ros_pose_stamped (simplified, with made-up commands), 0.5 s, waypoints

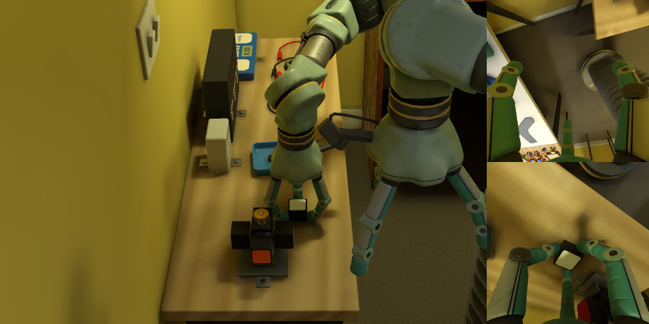R 538 -153 16, 0 0 -100, 28 96 0, 32, tips 0 -22 145, 22 12 146, -22 12 146. L 512 229 305, 0 0 -100, 0 -100 0, 142, tips 0 82 147, 71 -41 147, -71 -41 147. Camera 783 786 862, -13 -79 -60, -97 21 -7
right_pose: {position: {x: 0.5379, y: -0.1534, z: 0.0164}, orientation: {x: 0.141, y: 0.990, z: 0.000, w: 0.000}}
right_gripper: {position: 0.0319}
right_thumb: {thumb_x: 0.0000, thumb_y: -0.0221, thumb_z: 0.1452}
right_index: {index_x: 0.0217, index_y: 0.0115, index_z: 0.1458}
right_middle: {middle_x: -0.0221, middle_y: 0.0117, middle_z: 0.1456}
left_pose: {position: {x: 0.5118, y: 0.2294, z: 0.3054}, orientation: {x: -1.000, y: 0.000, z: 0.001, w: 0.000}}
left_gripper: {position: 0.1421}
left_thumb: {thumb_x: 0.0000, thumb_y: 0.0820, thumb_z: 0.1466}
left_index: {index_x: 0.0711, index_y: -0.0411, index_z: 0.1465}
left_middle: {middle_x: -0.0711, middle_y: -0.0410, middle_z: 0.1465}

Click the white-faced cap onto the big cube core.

right_pose: {position: {x: 0.5377, y: -0.1526, z: 0.0374}, orientation: {x: 0.141, y: 0.990, z: 0.000, w: 0.000}}
right_gripper: {position: 0.0171}
right_thumb: {thumb_x: 0.0000, thumb_y: -0.0127, thumb_z: 0.1416}
right_index: {index_x: 0.0075, index_y: 0.0040, index_z: 0.1393}
right_middle: {middle_x: -0.0078, middle_y: 0.0044, middle_z: 0.1391}
left_pose: {position: {x: 0.5116, y: 0.2292, z: 0.3056}, orientation: {x: -1.000, y: 0.000, z: 0.000, w: 0.000}}
